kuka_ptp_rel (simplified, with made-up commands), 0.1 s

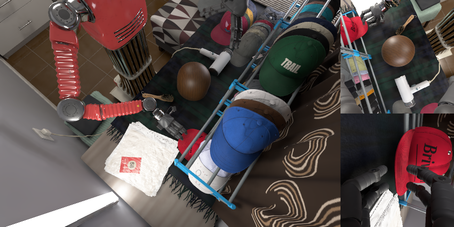R joints 58 50 -86 101 -11 -51 94, 652 -259 42, 90 0 -44, 44 -1 90, 33, tips 19 -25 146, 18 24 147, -18 25 147, -18 -24 147. L joints 113 37 -92 82 -50 85 -156, 544 106 372, -15 -50 -86, -92 38 -6, 126, tips 19 101 127, 18 -102 129, -18 -101 130, -18 102 129. Torso joints 373. Camera 734 -422 902, -22 24 -94, 79 62 -3

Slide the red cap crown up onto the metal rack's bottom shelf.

R: PTP_REL {A1 -0.08, A2 1.68, A3 0.32, A4 3.42, A5 0.54, A6 -1.67, A7 -0.65}
R: GRIP(35.9)
R: SET_thumb({thumb_x 0.0, thumb_y -1.2, thumb_z 0.6})
R: SET_index({index_x 0.0, index_y 2.4, index_z 0.3})
R: SET_middle({middle_x 0.0, middle_y 1.3, middle_z 0.8})
R: SET_ring({ring_x 0.0, ring_y -1.9, ring_z 0.1})
